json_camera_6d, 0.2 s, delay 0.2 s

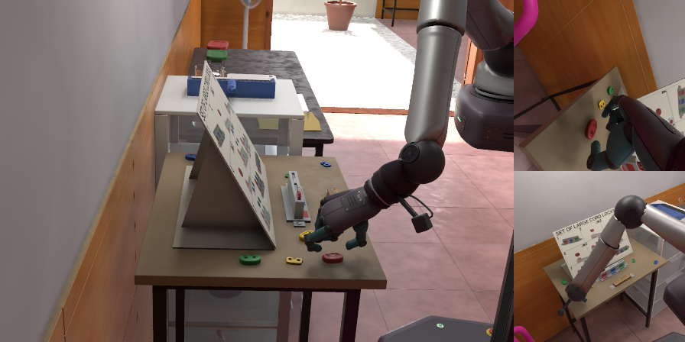R 138 145 1213, -15 70 70, -96 5 -26, 29, tips 16 16 107, 16 78 108, 7 43 74, -10 40 66, -21 39 60. Base. Camera 1373, 4 -93 -37
{"arm": {"position": [0.138, 0.145, 1.213], "rotation": [0.219, 0.713, -0.666, -0.965, 0.055, -0.258], "gripper": 0.029, "thumb": [0.016, 0.016, 0.107], "index": [0.016, 0.078, 0.108], "middle": [0.007, 0.043, 0.074], "ring": [-0.010, 0.040, 0.066], "little": [-0.021, 0.039, 0.060]}, "base": [0.000, 0.000, 0.000]}

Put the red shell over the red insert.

{"arm": {"position": [0.137, 0.155, 1.217], "rotation": [0.205, 0.713, -0.670, -0.969, 0.051, -0.243], "gripper": 0.029, "thumb": [0.015, 0.017, 0.108], "index": [0.016, 0.078, 0.108], "middle": [0.007, 0.043, 0.074], "ring": [-0.010, 0.040, 0.066], "little": [-0.021, 0.039, 0.060]}, "base": [0.000, 0.000, 0.000]}
